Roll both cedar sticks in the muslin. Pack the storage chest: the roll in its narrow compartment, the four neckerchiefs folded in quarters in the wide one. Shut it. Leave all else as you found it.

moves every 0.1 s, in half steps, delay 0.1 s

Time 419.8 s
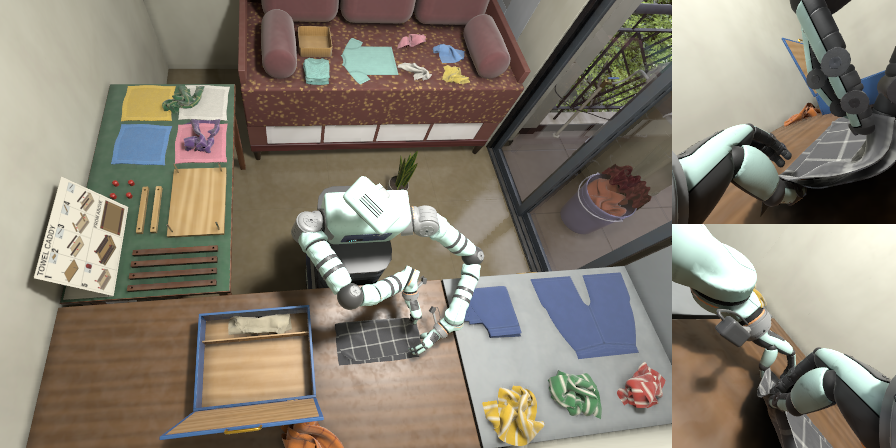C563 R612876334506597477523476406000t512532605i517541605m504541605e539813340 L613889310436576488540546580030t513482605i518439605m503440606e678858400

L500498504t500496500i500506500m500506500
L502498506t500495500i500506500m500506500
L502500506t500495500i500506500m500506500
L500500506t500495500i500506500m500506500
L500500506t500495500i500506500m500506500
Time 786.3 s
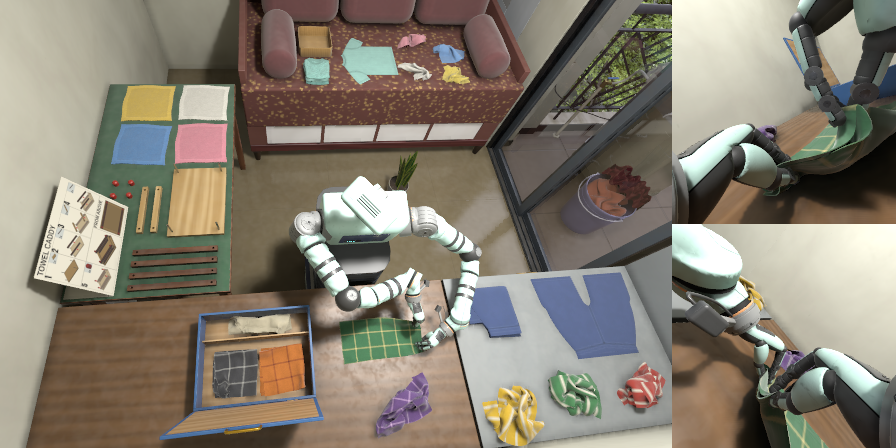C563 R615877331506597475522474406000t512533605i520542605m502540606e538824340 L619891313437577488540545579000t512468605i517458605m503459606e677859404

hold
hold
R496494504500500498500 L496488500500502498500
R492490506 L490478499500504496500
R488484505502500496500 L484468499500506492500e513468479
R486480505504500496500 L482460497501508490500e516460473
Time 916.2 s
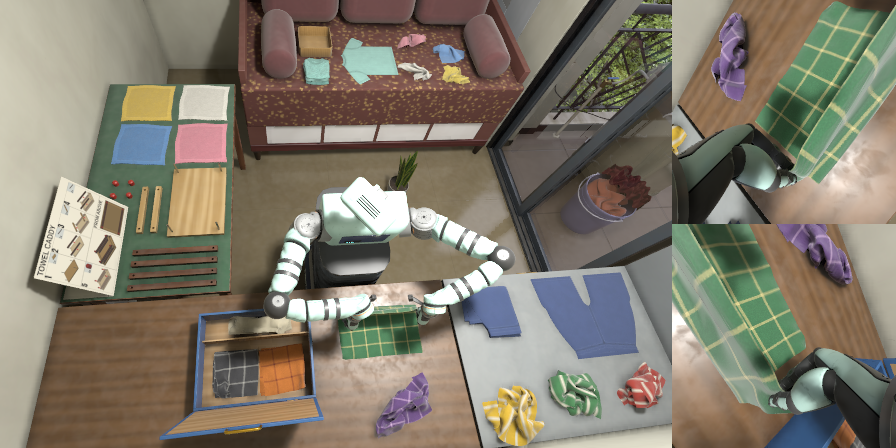C563 R542868333469581549515555418000t512533605i517539605m503540606e477810330 L616869340509581558499442582000t509467605i516460605m503460606e673794372

R502506464494500498500 L502506464492500500500
R502508464494500500500 L502508464492500500500
R502512466492500500500 L502510464492500500500
R502516468492500500500e502530500 L504514466494500498500
R502518468492500498500 L502516470494500498500
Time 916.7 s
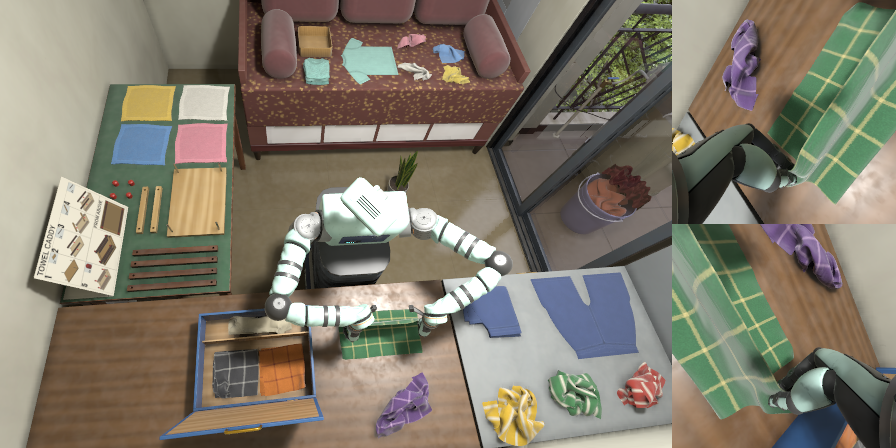C563 R543871322470584544515550415000t513533605i517539604m503540606e478814329 L617872329509585553499447585000t509467605i516460605m503460606e671797368

R502520470492498498500 L502518470492500500500
R502522470492498500500 L502522470492500500500
R502524472492500500500 L502522472492500500500
R501526474494500498500 L501522474492502500500
R501528476494500498500 L503524474492502500500
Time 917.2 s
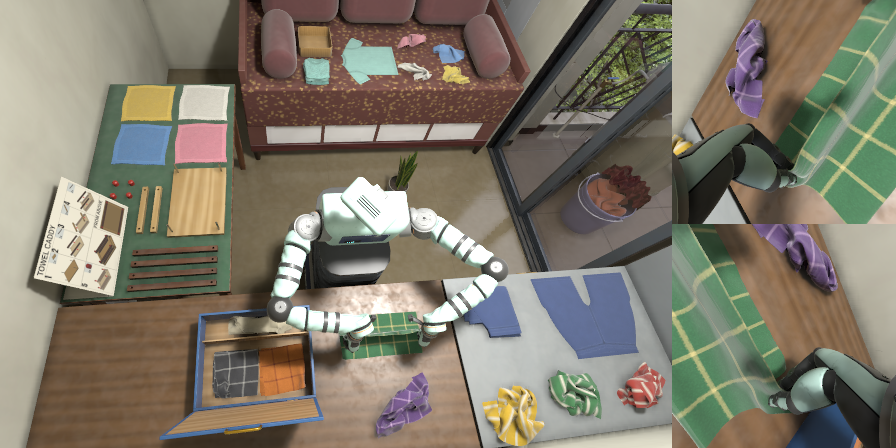C563 R544878313470587539516545412000t513533605i517539604m503540606e479821329 L618879320509587548498452588000t509467605i516460605m503460606e668801364

R501530478494500500500 L503526476494500500500
R501528478494500500500 L501528476
R503528478 L501528478496500500500
R501524482496500498500 L501522480
R499520488 L501516486
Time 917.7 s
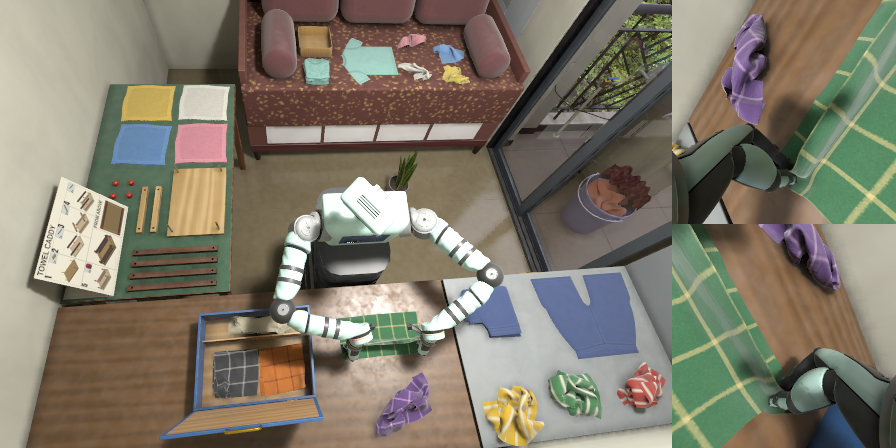C563 R544887306470589536516542410000t513533605i517539604m503540606e481828330 L619887313510589544499455590000t509467605i516460605m503460606e666807361

R500512492 L500510492
R500506494 L500506494
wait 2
R498498502500500500500
hold
Rt502519492i499490495
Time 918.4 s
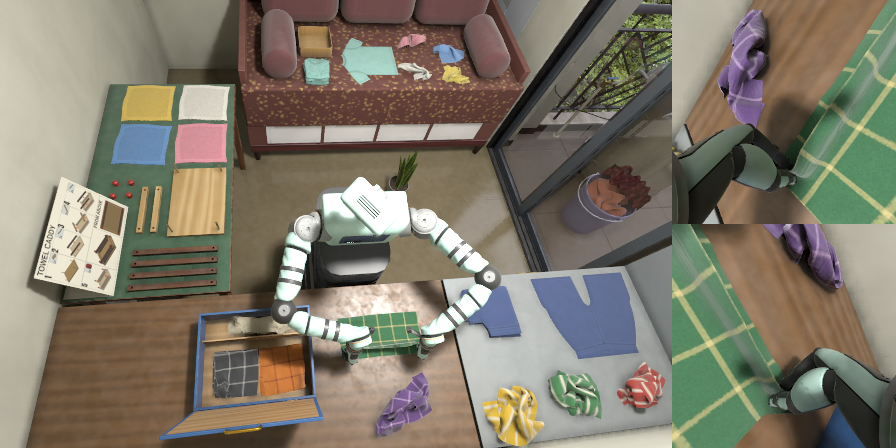C563 R545890304471589535516541410000t513533605i517539604m503540606e482830330 L619890310510589544499456590000t509467605i516460605m503460606e665809359

R500496500t501512495i500498499m500499498 L500498500t505489496i501505498m501501498
R500496498t500498498i500510501m500510499 L500498498t504503499i502491501m500489501
R498496498t500488499i500519501m500517500 L500496496t504512500i502484501m500481501
R498496498t500485500i500518500m501514500 L498496496t504515500i501482500m500485499
R500498496m501512501 L498496498m500490498
R500498496t500495500i500505500m500506500 L500496498t500505500
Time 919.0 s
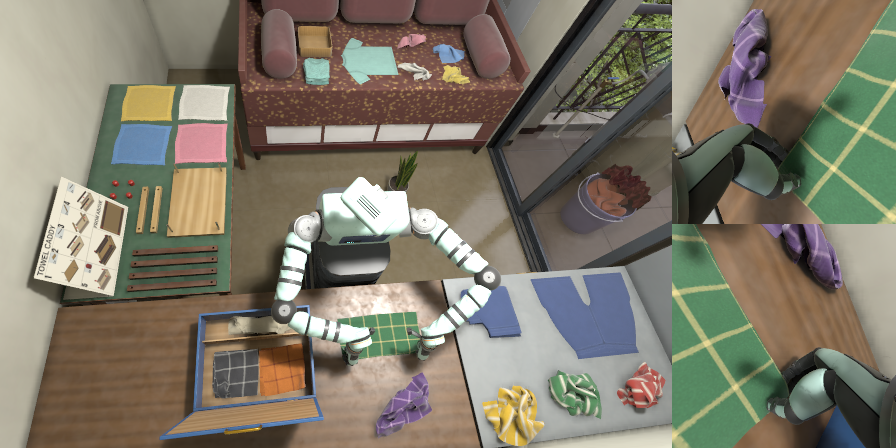C563 R545890302471589535516541410021t512522604i518557605m503555605e482831330 L619890309510589544499456590021t513478604i518444605m503444606e664809359

R500496498i500501500m500503500 L500496496i500498500
R500496498
L500498500
hold
L498496502
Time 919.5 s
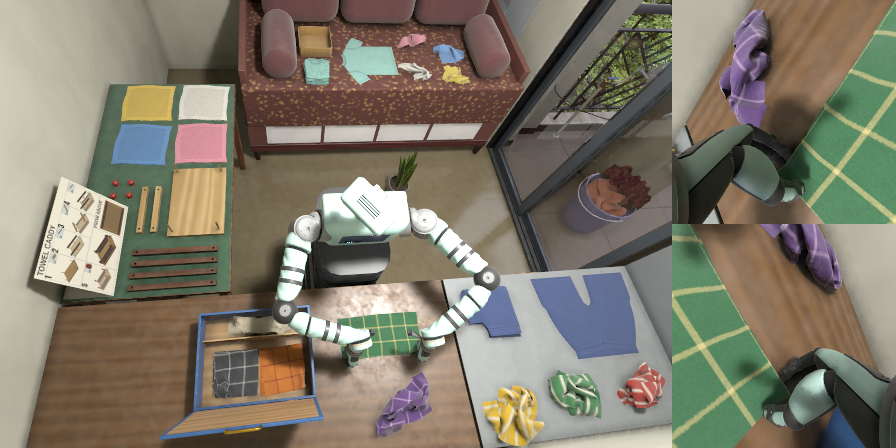C563 R545890301471589535516541410027t513519604i518560605m504559605e483831330 L619890308510589544499456590027t513480604i518441605m503441605e664810358

hold
hold
hold
R498496496 L500496494498500500500
R499494488498500500500 L503494488
R499490480 L503490482498500500500
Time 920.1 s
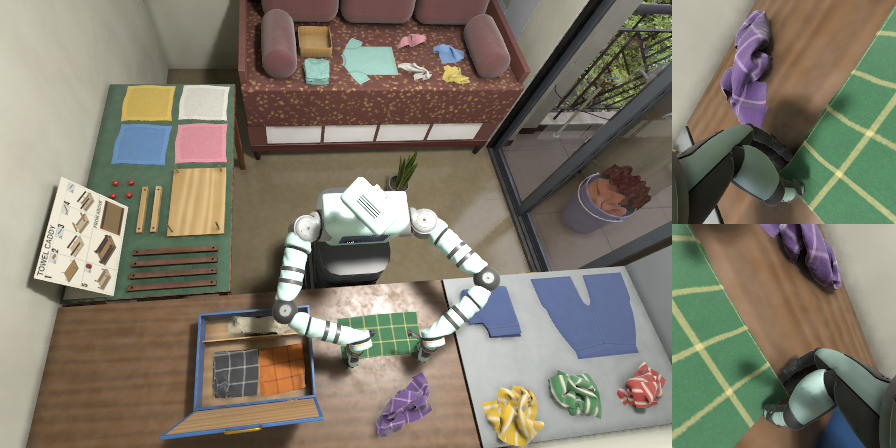C563 R545890300471589535516541410027t513519604i518560605m504559605e483831330 L619890307510590543499457590027t513480604i518441605m503441605e664810358

R499488476498500500500 L503488476
R501484478496500500500 L503484476496500498500
R501480480494500500500 L503480480494500498500
R499474484494500500500 L503474484494500500500
R499472490494500500500 L503470488494500500500
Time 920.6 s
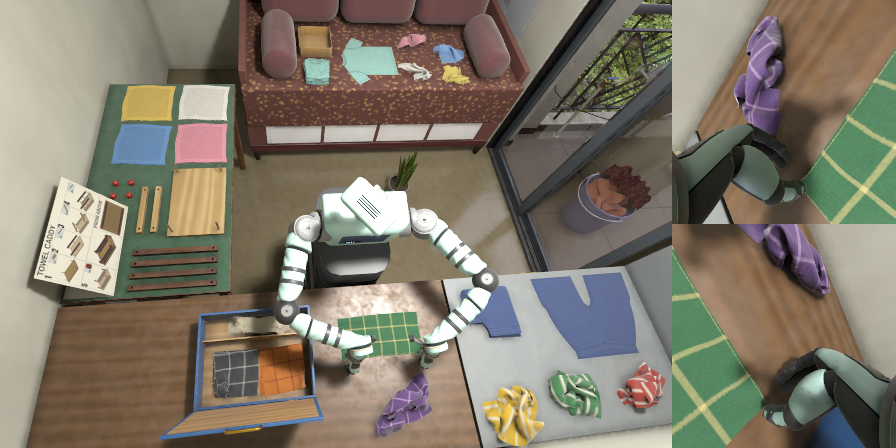C563 R545885293471590532516537409027t513519604i518560605m504559605e485828329 L621885300510591540498460592027t513480604i518441605m503441605e662809357

R500474492 L502474492
R500478494496500500500 L502478494496500500500
R500484496 L500484494
R500488498 L500490498498500500500
L500494500
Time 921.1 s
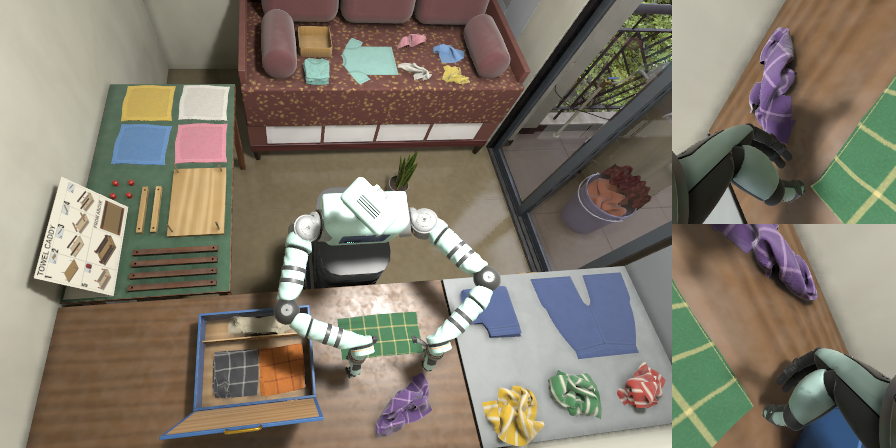C563 R545881291471591529516535408027t513519604i518560605m504559605e485826329 L621881298510592538498462593027t513480604i518441605m503441605e662807357

hold
hold
R506488508496500498500t500499500m500501500 L504488506496502504500t500503500i500497500m500497500
R517476515494500496500 L512480509491506510500t500509500i500492500m500492500
R529464522492500492500 L521472513487510515500i500492500m500492500
R537458526490500491500e510492497 L527468518485512521500
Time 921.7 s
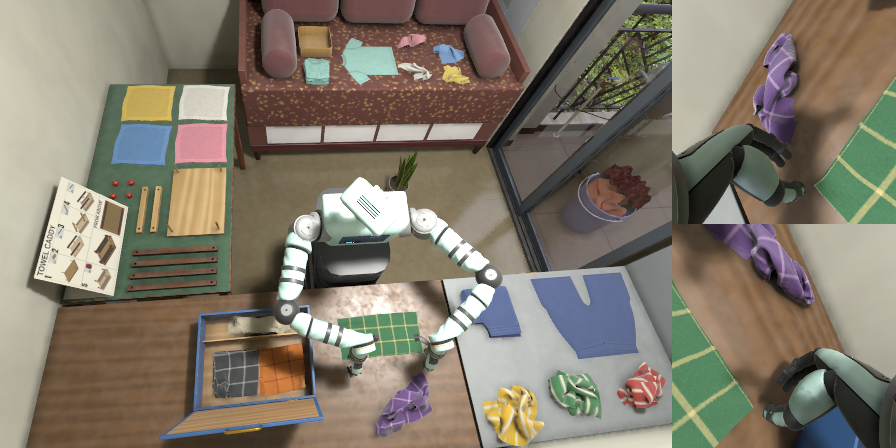C563 R548878293473593527517532407028t512519604i518560605m503560605e485824328 L623878298507594533503467594037t513485604i518436605m503436605e668806363

R540458530490500491500 L527466518483512523500
R544464532491500489500 L527472518483512523500
R550476541492500492500 L527480520483512523500
R555488551492500492500 L527490523485512523500
R561492555492500492500 L527498525485512523500
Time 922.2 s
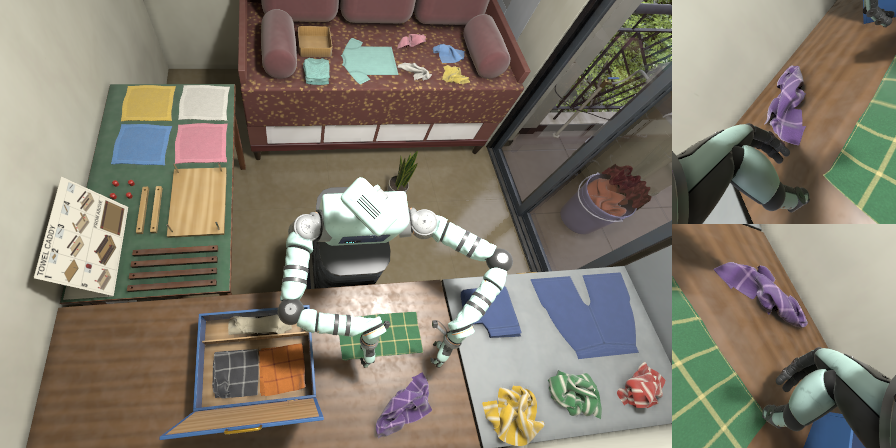C563 R561870302481597518519522404029t512519604i518560605m503560605e492820327 L631872303489598517520485597044t513489604i518432605m503432605e680806380

R563496558492500492500 L527500523483512523500
R563498560492500492500 L525500523483514523500
R563498560492500492500 L525500525483514521500
R563498558492500492500 L527500525483512521500
R563496558492500492500 L525502523483512523500
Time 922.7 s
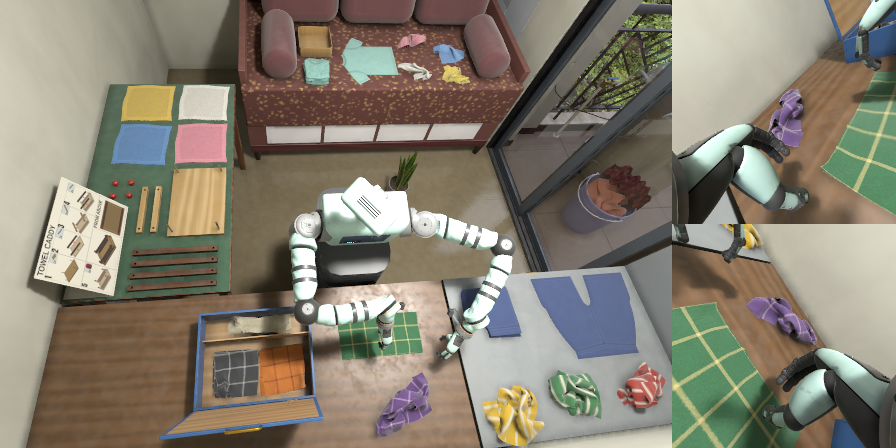C563 R578870316488599511520513403029t512519604i518560605m503560605e504819327 L637873308471596505532505595045t513489604i518432605m503432605e685808391

R561502557492500492500e563508513 L523504523483512523500
R561508555492500492500e565514518 L521506523483512521500
R561522551494500494500e567520522 L515508523485512519500
R561532549494500494500e569526526 L509512525485512517500e506560530
R561536547494500494500 L507514524487510515500e506578538
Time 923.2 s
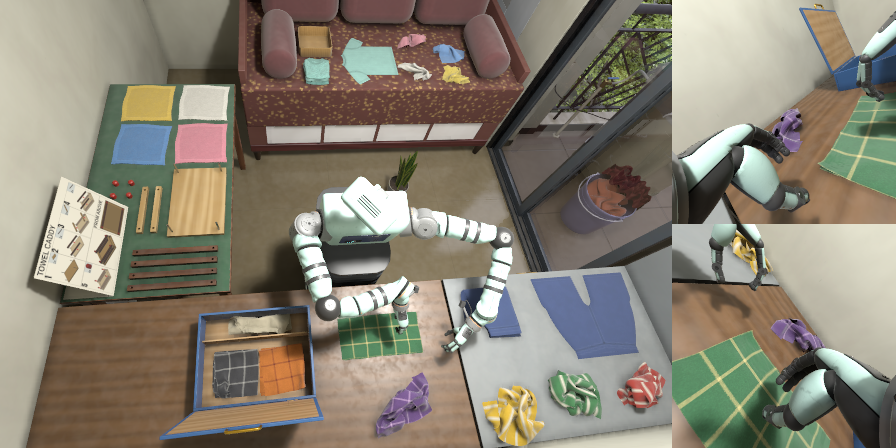C563 R596873331494600504520505402029t512519604i518560605m503560605e522820331 L643874314453588495538526589045t513489604i518432605m503432605e688814402

R561540547494500494500 L511514525487508515500e500584536
R560542545496500494500e564518540 L509514525487510517500e494584534
R554542541496500494500e560508539 L507512524487510515500e490580528
R538540530496500496500e542516532 L505510518491506512500e491558518
R521536519 L503506510e494532508
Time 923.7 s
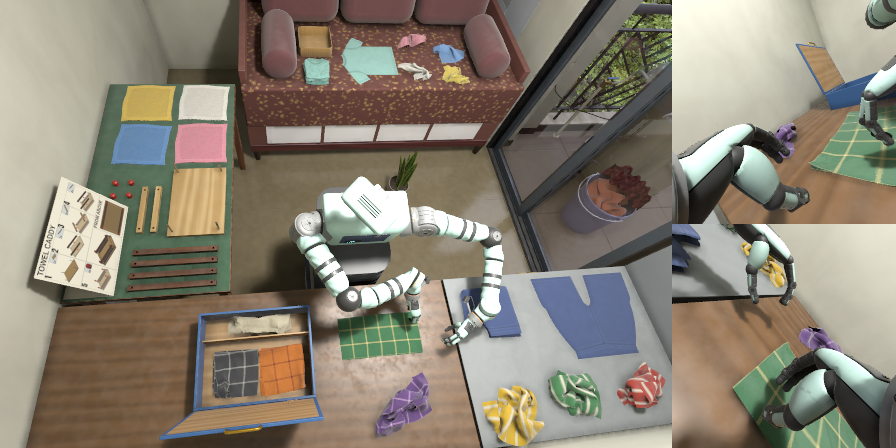C563 R614885343499600500520500402029t512518604i518560605m503560605e540825341 L646878320439579489541543581045t513489604i518432605m503432605e688835412

R508528508 L498500506498502502500
R500520502e500528506
R498510502e496524504
hold
R498496502498500498500
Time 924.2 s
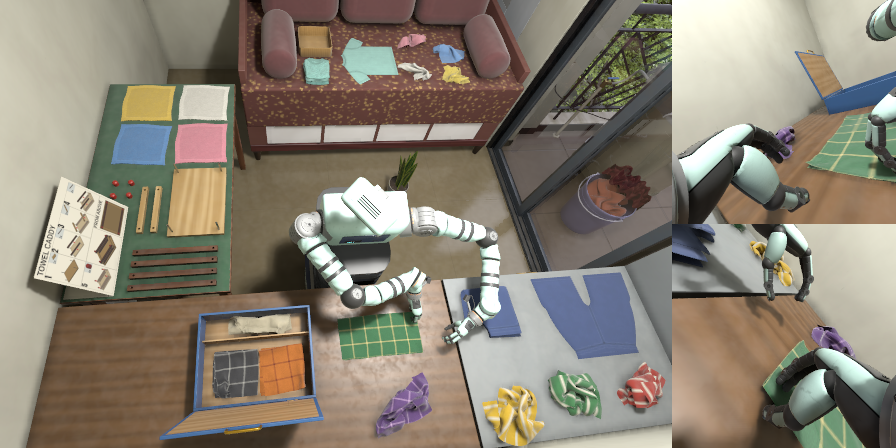C563 R617892345500600499520499402029t512518604i518560605m503560605e543832345 L646879321437577488541546579045t513489604i518432605m503432605e687839414

hold
hold
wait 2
L496496500
hold
hold
